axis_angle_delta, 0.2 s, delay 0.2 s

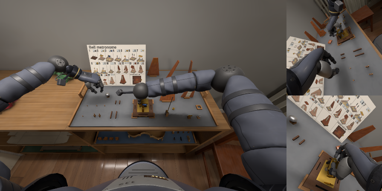R 522 26 899, 0 -1 -100, 100 3 0, 8, tips 18 30 106, 18 64 107, 6 43 74, -10 40 65, -21 39 59. L 532 273 966, 0 0 -100, -26 96 0, 7, tips 15 -31 124, 15 -63 125, 6 -44 74, -10 -40 66, -21 -39 60. Base. Head 0 50. Camera 127 0 1410, 64 0 -77, 0 -100 0

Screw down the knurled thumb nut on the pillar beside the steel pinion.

right position: 0.2 0.1 -0.1; rotation: 0.01 0.01 1.00 45.0; gripper: 0.8; thumb: 0.0 0.0 0.0; index: 0.0 0.0 0.0; middle: 0.0 0.0 0.0; ring: 0.0 0.0 0.1; little: 0.0 0.0 0.0
left gripper: 0.7; thumb: 0.0 0.0 0.0; index: 0.0 -0.1 0.0; middle: 0.0 0.0 0.0; ring: 0.0 0.0 0.0; little: 0.0 -0.1 -0.1
base: 0.0 0.0 0.0
head: 0.1 -0.1
